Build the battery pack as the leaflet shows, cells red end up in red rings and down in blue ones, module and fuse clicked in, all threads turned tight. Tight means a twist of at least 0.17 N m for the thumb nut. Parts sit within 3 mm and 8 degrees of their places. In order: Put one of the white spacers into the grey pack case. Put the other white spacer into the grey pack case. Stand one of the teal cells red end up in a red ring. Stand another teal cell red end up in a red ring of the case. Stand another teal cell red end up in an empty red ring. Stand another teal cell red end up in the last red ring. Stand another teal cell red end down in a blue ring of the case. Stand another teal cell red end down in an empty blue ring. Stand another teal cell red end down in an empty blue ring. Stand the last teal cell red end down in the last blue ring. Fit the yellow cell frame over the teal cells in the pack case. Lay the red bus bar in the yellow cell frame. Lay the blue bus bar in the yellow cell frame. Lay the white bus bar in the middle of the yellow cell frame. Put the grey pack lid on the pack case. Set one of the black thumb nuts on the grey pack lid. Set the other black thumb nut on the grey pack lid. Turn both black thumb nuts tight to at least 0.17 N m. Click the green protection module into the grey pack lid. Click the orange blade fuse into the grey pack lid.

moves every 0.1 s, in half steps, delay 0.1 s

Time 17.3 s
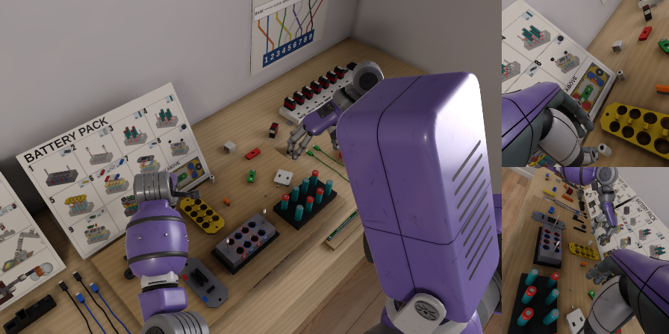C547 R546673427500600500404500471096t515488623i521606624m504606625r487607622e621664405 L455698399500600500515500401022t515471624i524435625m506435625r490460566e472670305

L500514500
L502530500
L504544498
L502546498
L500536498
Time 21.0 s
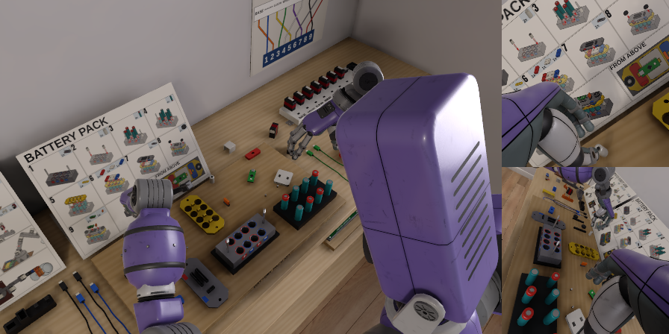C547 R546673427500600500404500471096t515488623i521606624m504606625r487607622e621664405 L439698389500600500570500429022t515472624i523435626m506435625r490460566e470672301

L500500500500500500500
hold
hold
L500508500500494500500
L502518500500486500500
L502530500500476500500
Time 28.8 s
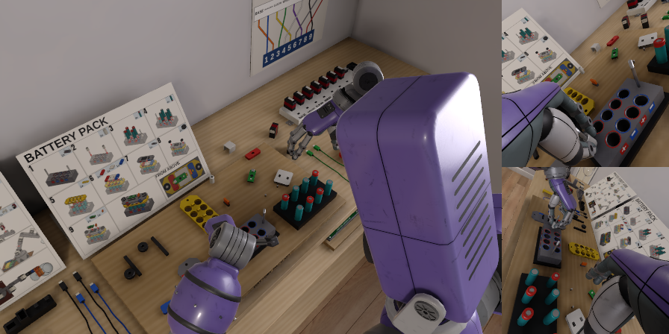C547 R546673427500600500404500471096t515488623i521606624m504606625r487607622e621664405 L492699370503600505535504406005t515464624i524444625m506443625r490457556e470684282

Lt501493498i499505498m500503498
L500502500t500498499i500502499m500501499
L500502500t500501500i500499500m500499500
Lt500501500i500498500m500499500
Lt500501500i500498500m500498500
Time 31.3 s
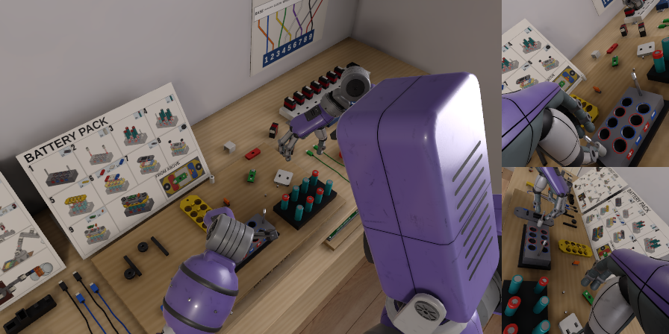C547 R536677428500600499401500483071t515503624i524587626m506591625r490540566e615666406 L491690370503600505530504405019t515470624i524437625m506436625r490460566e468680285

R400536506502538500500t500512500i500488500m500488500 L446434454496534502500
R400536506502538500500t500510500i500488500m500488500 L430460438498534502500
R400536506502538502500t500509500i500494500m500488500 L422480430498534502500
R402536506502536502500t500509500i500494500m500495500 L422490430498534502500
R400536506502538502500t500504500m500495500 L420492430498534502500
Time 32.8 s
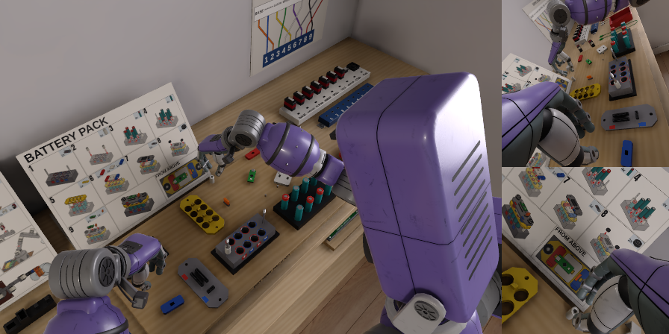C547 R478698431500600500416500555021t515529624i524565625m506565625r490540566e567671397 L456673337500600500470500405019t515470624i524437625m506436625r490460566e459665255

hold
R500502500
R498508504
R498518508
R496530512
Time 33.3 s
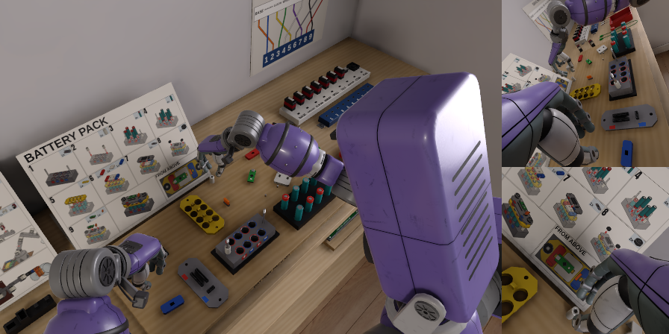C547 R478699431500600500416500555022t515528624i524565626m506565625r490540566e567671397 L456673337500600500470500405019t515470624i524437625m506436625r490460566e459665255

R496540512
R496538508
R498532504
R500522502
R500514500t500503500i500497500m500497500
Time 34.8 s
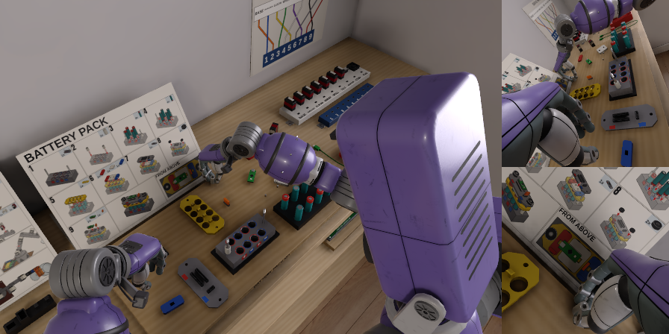C547 R477709433500600500416500555007t515533625i524556626m506555625r490540566e567674395 L456673337500600500470500405019t515470624i524437625m506436625r490460566e459665255

Rt501511497m500497499
Rr500500497
R500498500t503509497i499493498m500496498r500500497
R502488498t503510497
R504472494m500496498r500501497
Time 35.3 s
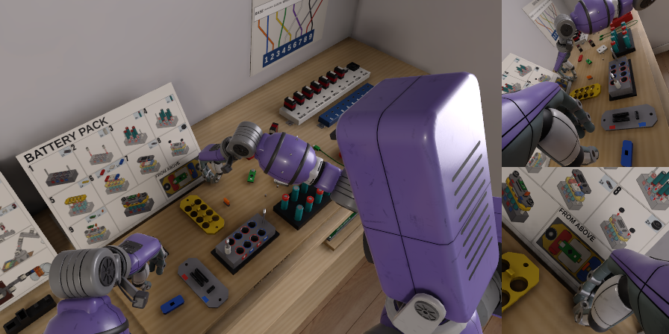C547 R477708433500600500416500555005t514536624i525556626m506555625r490540561e567674395 L456673337500600500470500405019t515470624i524437625m506436625r490460566e459665255

R518452478
R534442460i497492497r500501497
R550442444t502511497m499496498 L502500500
R558448434t502512496m499495498r500501498e552510516
R562452426
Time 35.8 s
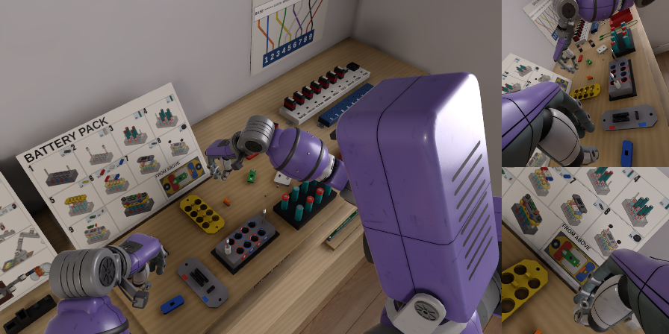C547 R485696424499600501416499555004t514535624i524555626m506555625r490542557e573675397 L456673337500600500470500405019t515470624i524437625m506436625r490460566e459665255

R564456424m500496498r500501499
R564454424t503512496i498491497r500501499
R564454426
R562454426
R562460428e526486512
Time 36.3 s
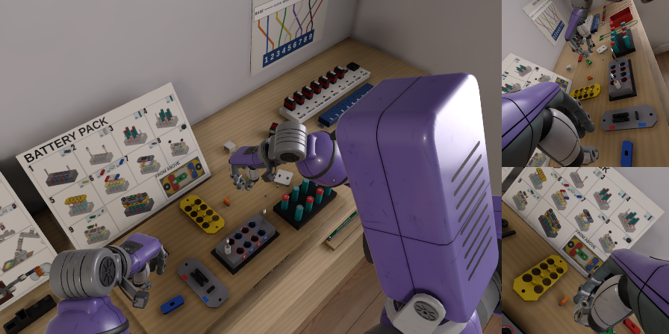C547 R502684405499600501417499555004t514536624i525556626m506555625r490543556e584677400 L456673337500600500470500405019t515470624i524437625m506436625r490460566e459665255

R554474434e534472522
R544492448e536468522
R528512466e528486512
R514522484
R504524496
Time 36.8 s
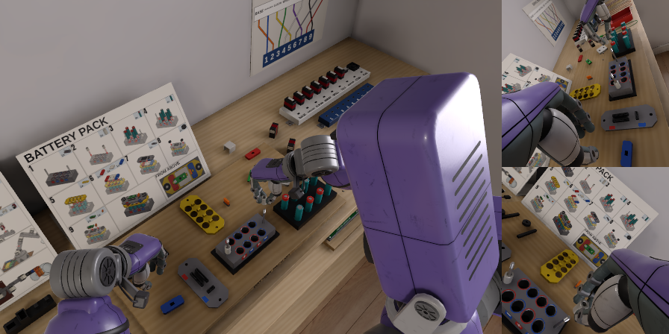C547 R513681392500600501416499555004t514536624i525556626m506555625r490543556e592673404 L456673337500600500470500405019t515470624i524437625m506436625r490460566e459665255

R500518498
hold
R500504500
hold
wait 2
R502502500500500504500
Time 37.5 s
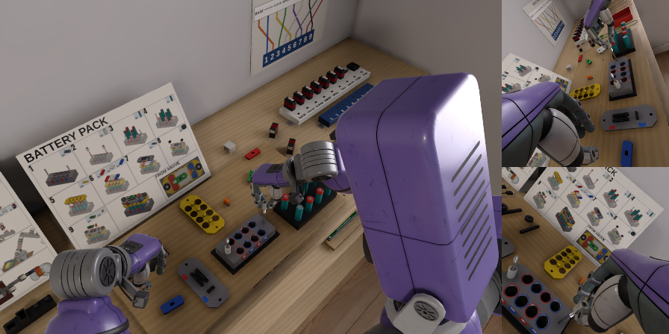C547 R513684392500600500416500555004t514536624i525556626m506555625r490543556e594675403 L456673337500600500470500405019t515470624i524437625m506436625r490460566e459665255

R502504502498500508500
R504504502498500510500
R504504502498500510500
R502506500498500508500
R500508500
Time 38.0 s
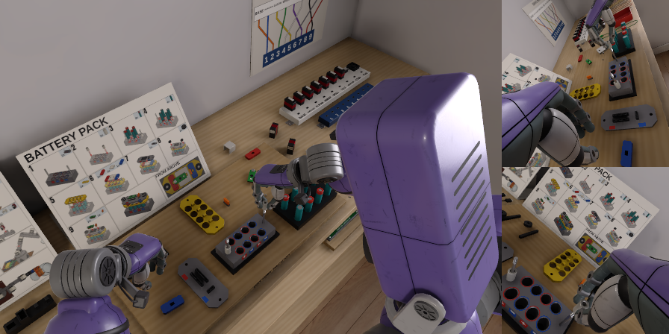C547 R514685392493600498417495555004t514536624i525556626m506555625r490543556e598676403 L456673337500600500470500405019t515470624i524437625m506436625r490460566e459665255

R500508500
R500510500
R500510500
R500512500
R500512500
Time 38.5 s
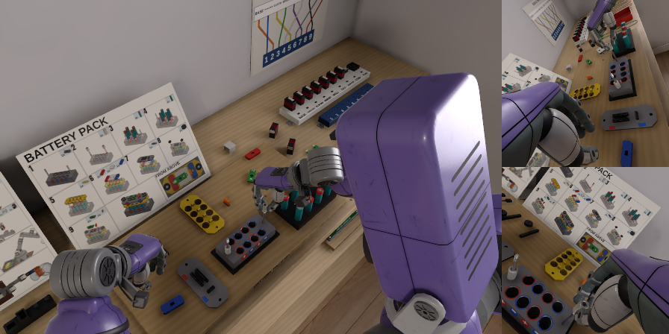C547 R514688392492600498417495555004t514536624i525556626m506555625r490543556e600678402 L456673337500600500470500405019t515470624i524437625m506436625r490460566e459665255

R500512500
R500512500
R500512500
R500512500
R500512500t504512497i497490496m500497499
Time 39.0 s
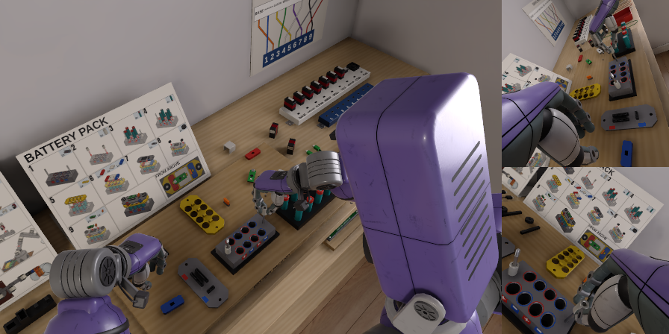C547 R514691392492600498417495555004t514536624i525556626m506555625r490543556e601679401 L456673337500600500470500405019t515470624i524437625m506436625r490460566e459665255

R500512500
R500512500
R500512500
R500512500
R500512500
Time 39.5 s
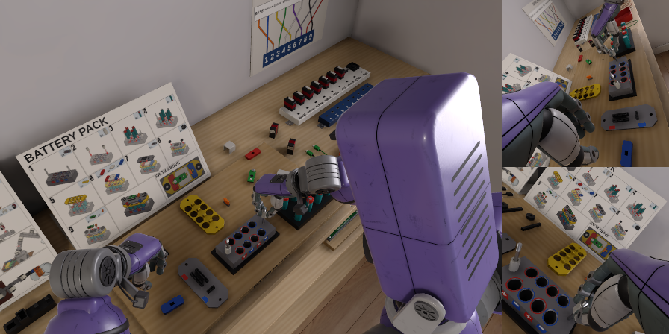C547 R514694392492600498417495555004t515535625i524555626m506555625r490543556e602680400 L456673337500600500470500405019t515470624i524437625m506436625r490460566e459665255

R500512500
R500512500
R500512500
R500512500
R500512500
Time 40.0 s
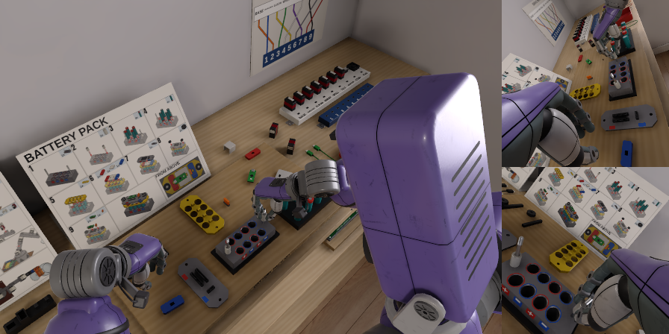C547 R514697392492600498417495555004t515535625i524555626m506555625r490543556e604682399 L456673337500600500470500405019t515470624i524437625m506436625r490460566e459665255

R500512500
R500510500
R500512500
R500512500
hold
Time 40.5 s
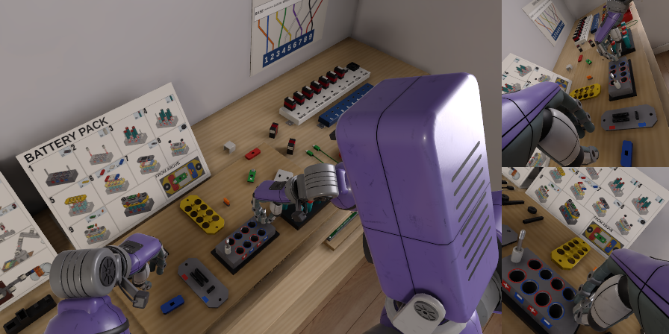C547 R514700392492600498417495555004t515535625i524555626m506555625r490543556e605683398 L456673337500600500470500405019t515470624i524437625m506436625r490460566e459665255

Rt502510497i498493497m500498499
R500502500t501503499i499498499m500499500
Rt500499500i500501500m500501500
Rt500499500i500501500m500501500
Rt500498500i500501500m500502500
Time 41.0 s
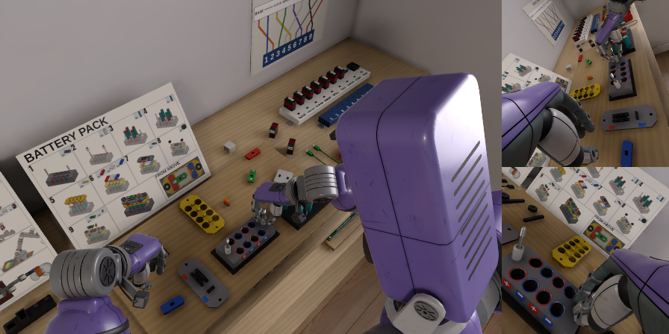C547 R514701392492600498417495555008t515534625i524558626m506556625r490543556e605683398 L456673337500600500470500405019t515470624i524437625m506436625r490460566e459665255

Rt500498500i500502500m500503500
Rt500495500i500507500m500507500r500499502
Ri499507499m500507500r500499505
Rt501498500i499504499r500499505
Rr500499505
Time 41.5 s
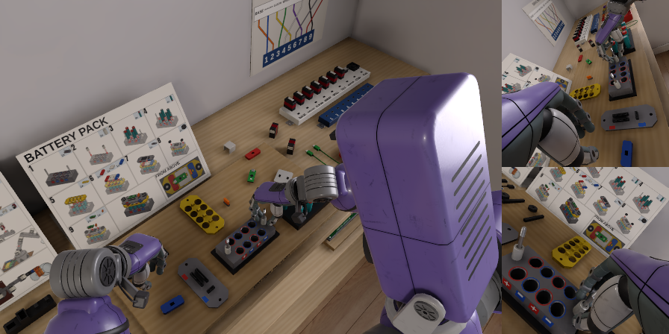C547 R514701392492600498417495555020t515529625i524564625m506564625r490542560e605683398 L456673337500600500470500405019t515470624i524437625m506436625r490460566e459665255

R500498500r500499505
R500488500r500499504
R500472500t500498500i500502500m500502500r500499503
R500448500500496498500t500497500i500503500m500503500
R502428502500492498500m500503500
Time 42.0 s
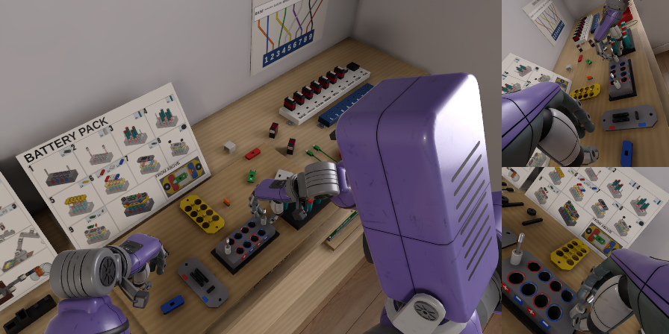C547 R514695392493600498416495554023t515528625i523566625m506566625r490540566e603681400 L456673337500600500470500405019t515470624i524437625m506436625r490460566e459665255

R508422510502490496500
R518428520502488494500
R532458534502486494500
R542486546500486496500
R546510550500486496500
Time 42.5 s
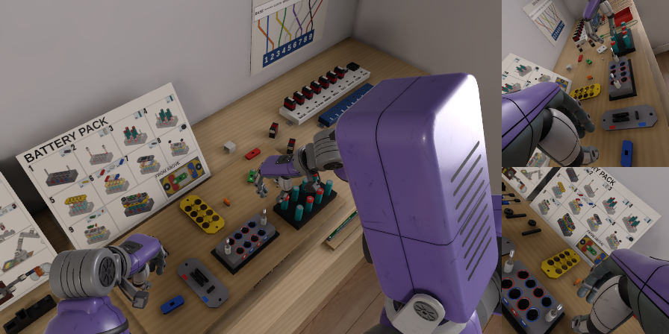C547 R518681397496600499411497546026t515526625i523567625m506567625r490540566e602673404 L456673337500600500470500405019t515470624i524437625m506436625r490460566e459665255

R544522548502488496500e568484496 L500500500
R534522536502490496500e554486496
R524516526502492496500
R516512518
R512508514500498498500
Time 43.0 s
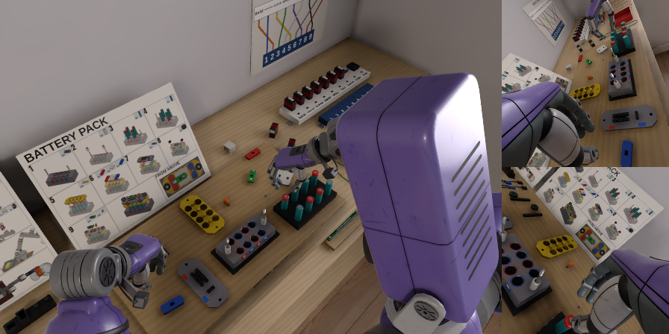C547 R528686408500600500407500537026t515526625i523567625m506567625r490540566e618670404 L456673337500600500470500405019t515470624i524437625m506436625r490460566e459665255

R506506508500498500500
R502502502
R500500500500500500500
hold
R500502500
R500514498
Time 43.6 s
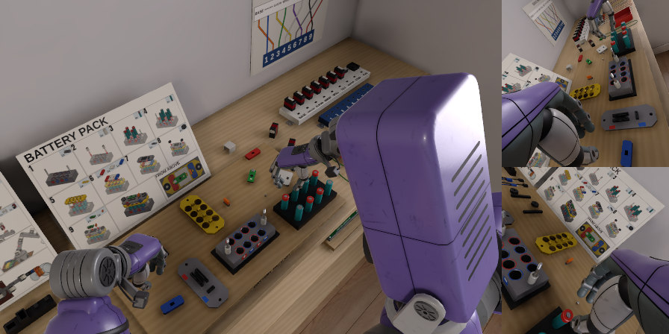C547 R529686409500600500407500536026t515526625i523567625m506567625r490540566e619670403 L456673337500600500470500405019t515470624i524437625m506436625r490460566e459665255

R500530498
R500542500
R500546500t500505500i500497500m500497500
R500538500t500507500i500495500m500495500
R500524498t500507500i500495500m500495500
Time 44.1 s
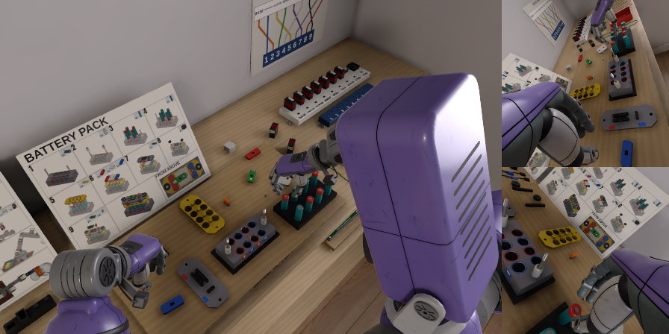C547 R529695408500600500407500536022t515529625i523566625m506566625r490540566e622673401 L456673337500600500470500405019t515470624i524437625m506436625r490460566e459665255

R500512500t500506500i500495500m500495500
R500506500t500506500i500495500m500495500
Rt500501499i500500499m500495500
Rt500506498i500498499m500499499
Rt501511497i499496499m500498498r500500498
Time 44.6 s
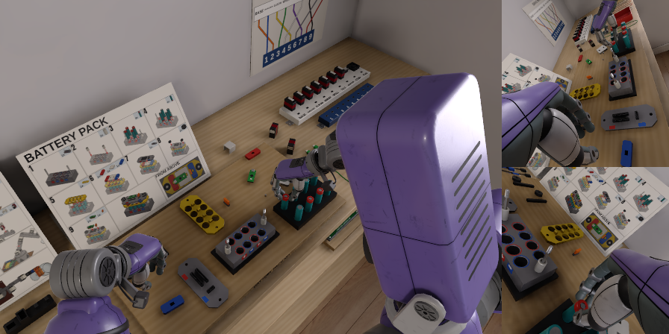C547 R529697408500600500407500536012t515533625i524561625m507560626r490540566e622673401 L456673337500600500470500405019t515470624i524437625m506436625r490460566e459665255

Rt501511497r500500497
Rm500496498
Ri499494498r500500497
R500500500r500500497
R500488500
R500468500r500501497
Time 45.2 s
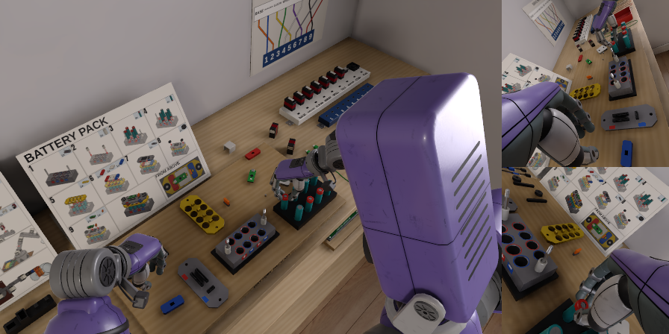C547 R529697408500600500407500536011t515535625i524561626m507561625r490540561e622673401 L456673337500600500470500405019t515470624i524437625m506436625r490460566e459665255

R500436500
R498412500t501510497r500501497
R492398494
R484398486t501511496m499495498r500501498
R464424470t501512496i499493498
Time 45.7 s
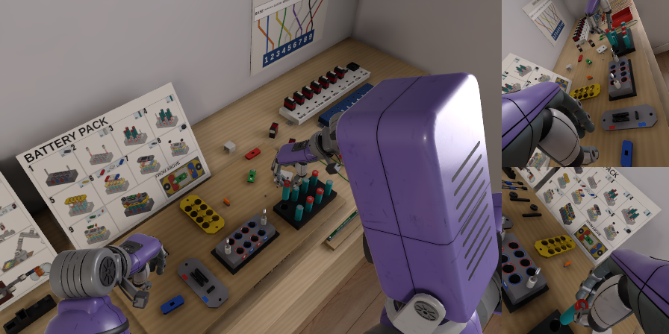C547 R528678408500600500407500536011t515535625i524561626m507561625r490542557e613666406 L456673337500600500470500405019t515470624i524437625m506436625r490460566e459665255

R442450452r500501499
R426484438
R416506430
R416518430
R416520430
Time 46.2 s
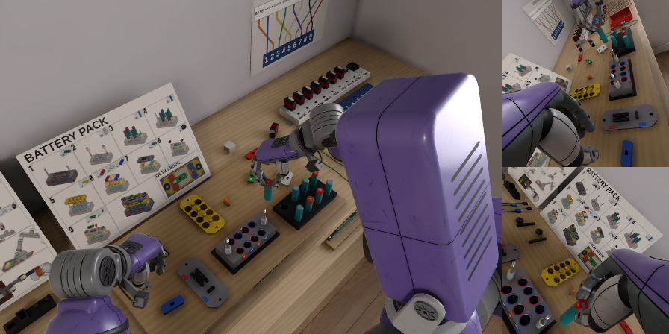C547 R511670393500600500407500536010t515535624i524561626m506561625r490543556e588666406 L456673337500600500470500405019t515470624i524437625m506436625r490460566e459665255

R420530432
R428540438
R450548456
R470550474
R488544490
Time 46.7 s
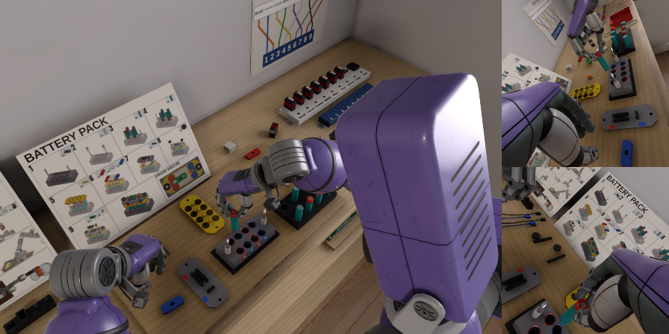C547 R495678379501600500407500536010t515535624i524561626m506561625r490543556e573670401 L456673337500600500470500405019t515470624i524437625m506436625r490460566e459665255

R498532498
R502522500
R500516500
R500508500
hold
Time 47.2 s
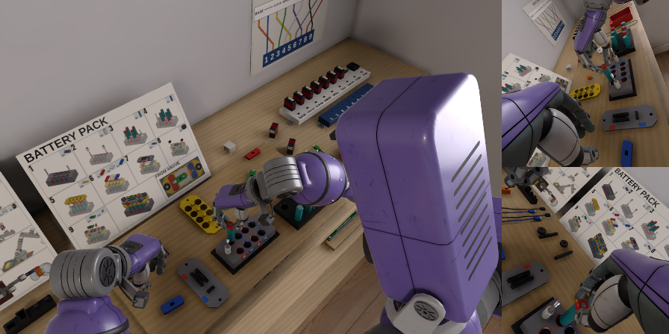C547 R493687377500600500407500536010t515535624i524561626m506561625r490543556e575674399 L456673337500600500470500405019t515470624i524437625m506436625r490460566e459665255

hold
R500500500
hold
R500502500500500502500
R502504500498500504500e512500504
R502506500498500506500
R502506500498500506500
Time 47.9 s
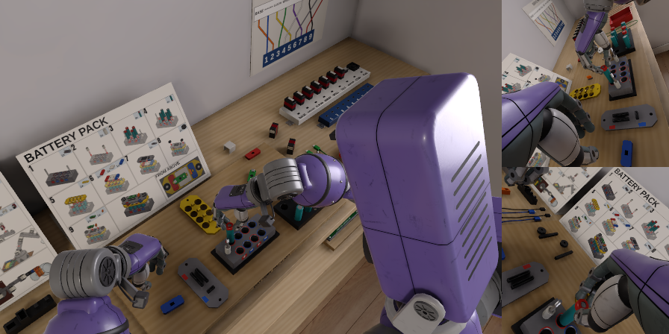C547 R493687377499600500407499536010t515535624i524561626m506561625r490543556e576675399 L456673337500600500470500405019t515470624i524437625m506436625r490460566e459665255

R502508498
R500508498
R500508500
R500508500
R500510500
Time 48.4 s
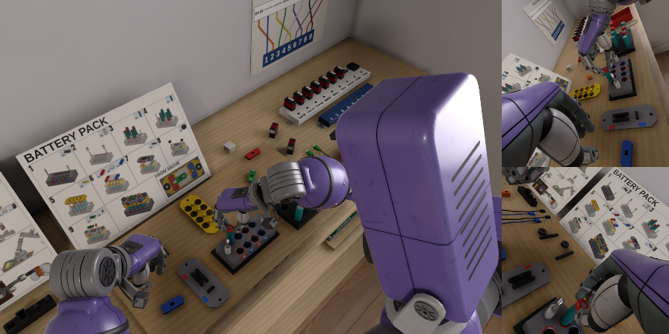C547 R493689377496600499407497536010t515535624i524561626m506561625r490543556e578676399 L456673337500600500470500405019t515470624i524437625m506436625r490460566e459665255

R500512500t502511497i498492497
R500512500
R500512500
R500512500
R500512500
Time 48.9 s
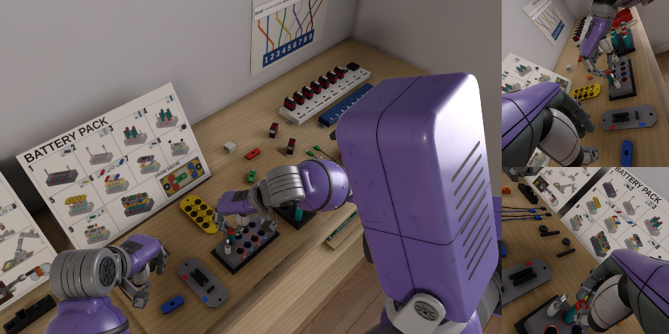C547 R493692377496600499407497536011t515535625i523561625m506560625r490543556e579678399 L456673337500600500470500405019t515470624i524437625m506436625r490460566e459665255

R500510500
R500512500
R500512500
R500510500t501509497i499495498m500497499
R500508500t500503499i500498499m500499499
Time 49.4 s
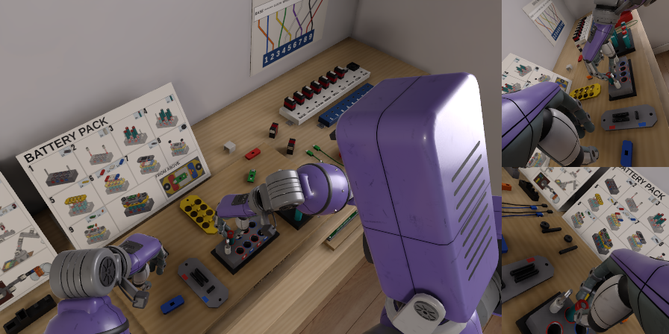C547 R493696377496600499407497536011t515535625i523561625m506560625r490543556e581679398 L456673337500600500470500405019t515470624i524437625m506436625r490460566e459665255

Rt500499500i500501500m500501500
Rt500499500i500501500m500501500
Rt500498500i500502500m500502500
Rt500498500i500502500m500503500
Rt500497500i500502500m500503500
Rt500497500m500501500r500499502
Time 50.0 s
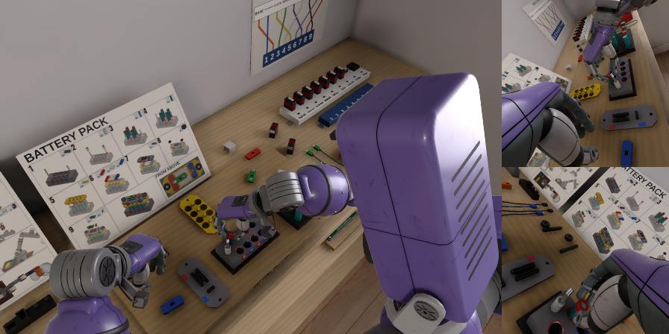C547 R493696377496600499407497536016t515532625i523564625m506563625r490543556e581680398 L456673337500600500470500405019t515470624i524437625m506436625r490460566e459665255

R500498500i500499500r500499505
R500488500i500499500r500499505
R502472502t500497499i500502500m500503500r500499506
R514452508500496500500i500503500r500499505
R530440518502494500500t501497500r500499504
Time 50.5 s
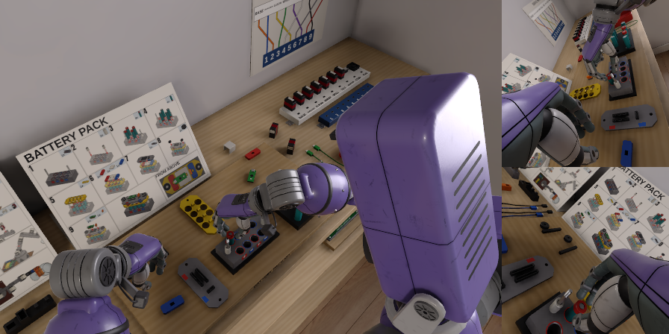C547 R493694377496600499407497536021t514529624i523564625m506564625r490541562e580679398 L456673337500600500470500405019t515470624i524437625m506436625r490460566e459665255

R556448532502492498500
R578462544500492498500r500500501
R590476550500490498500
R592484552500490498500
R594488552500490496500
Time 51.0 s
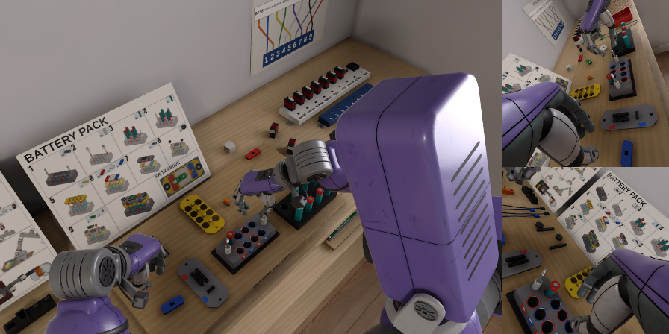C547 R511682388497600500404497529026t515526624i523567625m506567625r490540566e600672405 L456673337500600500470500405019t515470624i524437625m506436625r490460566e459665255

R594490552500490496500e622462504
R592490552500490496500e618454496
R592492552500492498500e616454484
R586502548500492498500
R574512540500492498500
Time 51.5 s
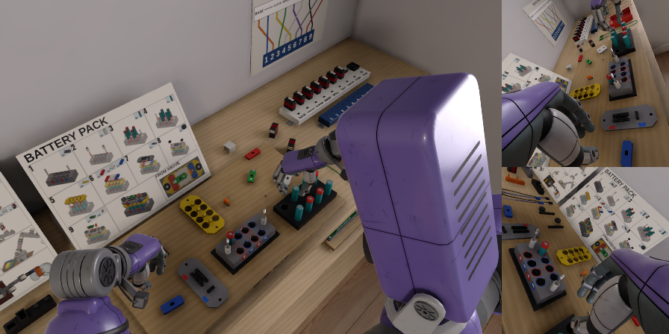C547 R533680400499600500402499521026t515526624i523567625m506567625r490540566e625663404 L456673337500600500470500405019t515470624i524437625m506436625r490460566e459665255

R550522530500494498500
R530528518500496498500
R512526508
R504520502
R502512500
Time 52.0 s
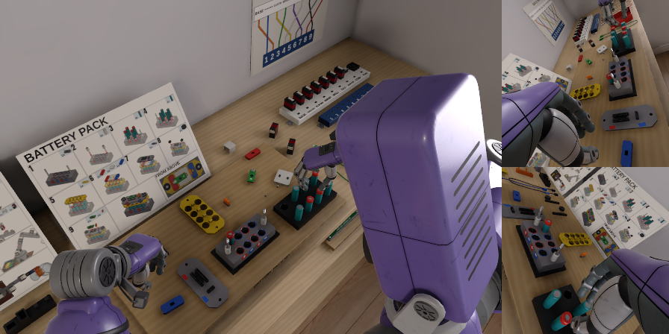C547 R545685407500600500401500516026t515526624i523567625m506567625r490540566e641655399 L456673337500600500470500405019t515470624i524437625m506436625r490460566e459665255

hold
hold
hold
R498514500
R498530500
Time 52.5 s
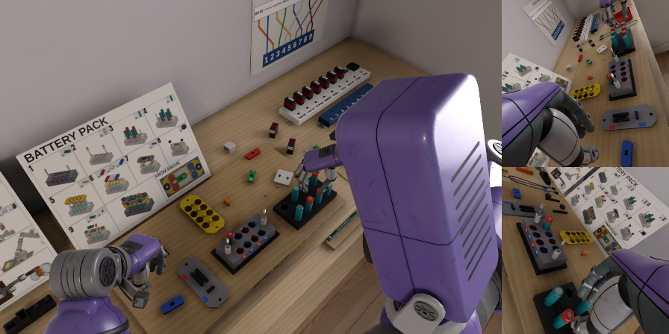C547 R545687407500600500401500517026t515526624i523567625m506567625r490540566e641655399 L456673337500600500470500405019t515470624i524437625m506436625r490460566e459665255

R500542500
R500544500500498500500t500503500i500498500m500498500
R500538500t500505500i500496500m500496500
R500524500t500505500i500496500
R500512500t500505500i500495500m500496500
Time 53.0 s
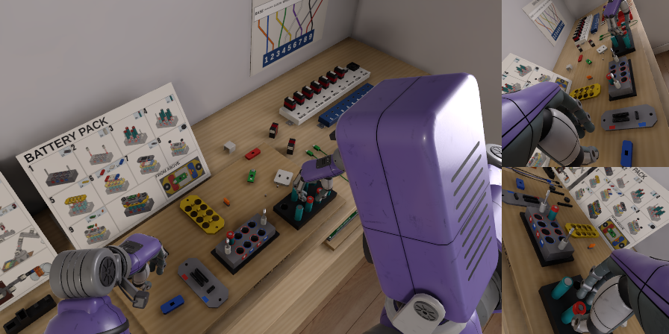C547 R545697407500600500401500516019t515530624i523564625m506564625r490540566e642657398 L456673337500600500470500405019t515470624i524437625m506436625r490460566e459665255

R500506500t500504500i500495500m500496500
Rt500504500i500495500m500496500
Rt499500500i500501500m500496500
Rm500498500
Rt500506498i500496499m500499499
Rt501511497i499493499m500498499r500500497
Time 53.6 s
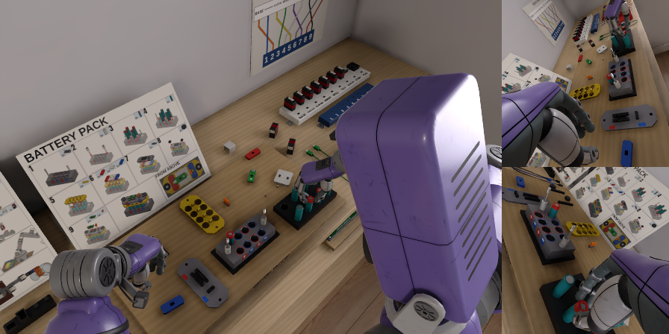C547 R545697407500600500401500516014t515531625i524562626m506559625r490540566e642657398 L456673337500600500470500405019t515470624i524437625m506436625r490460566e459665255

Rt501507498i499496499m500499499
R500498500t501507498i499496499m500498499r500500497
R500486500t501508498i499495499m500497499r500500497
R500470500500502500500i499494498
R498440500500506500500r500500497
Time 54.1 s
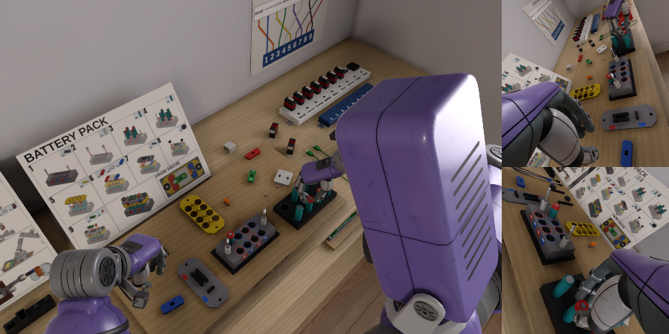C547 R545697407500600500401500516011t515534624i524560626m506560625r490540562e642657398 L456673337500600500470500405019t515470624i524437625m506436625r490460566e459665255

R496418498500512500500i499495498r500501497
R482410488500518500500
R466420474500522500500
R442446458500526500500t502509497i499494498m500497498r500501498
R424474444500528498500t502511497m500496498
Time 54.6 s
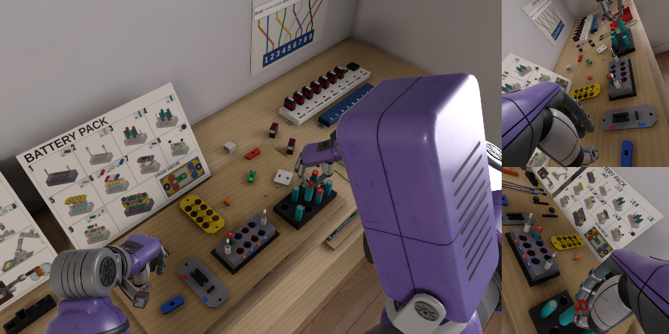C547 R541678404500600500404500527011t515533624i524560626m506559625r490541558e634658402 L456673337500600500470500405019t515470624i524437625m506436625r490460566e459665255

R414494436500526498500t502512497i499493498
R412504432500526500500r500501499
R412512432500528500500e364508506
R414512434500528500500e378480504
R414514434502526502500e384460500
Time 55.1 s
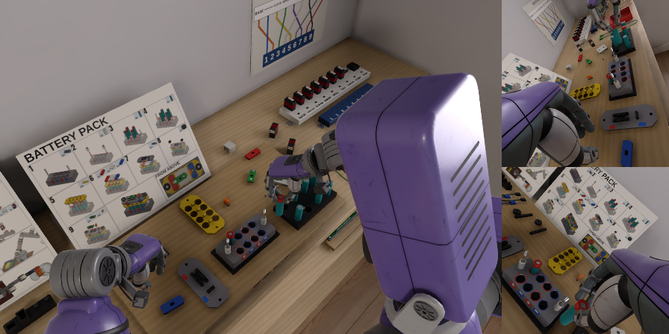C547 R518676387501600500415501552010t515534624i524560626m506559625r490543556e592664408 L456673337500600500470500405019t515470624i524437625m506436625r490460566e459665255

R414518434502526502500e388452494
R428524446500524500500e408456488
R444530458500520500500e430466486
R466534474500514502500e462476492
R486532488500508502500e488484498
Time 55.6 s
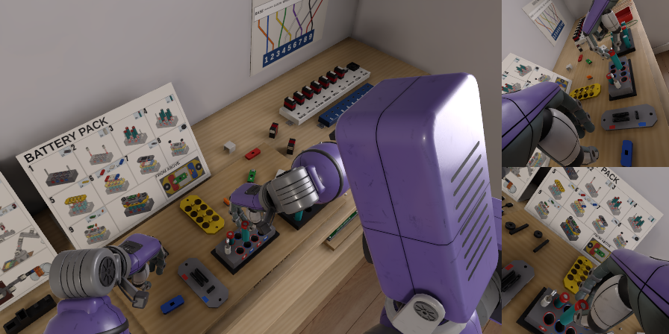C547 R501681373501600501427500568010t515534624i524560626m506559625r490543556e572655405 L456673337500600500470500405019t515470624i524437625m506436625r490460566e459665255

R496524496e500492502
R500518498t502509498
R500510500498500500500t502507498i499494498m500497499
hold
hold
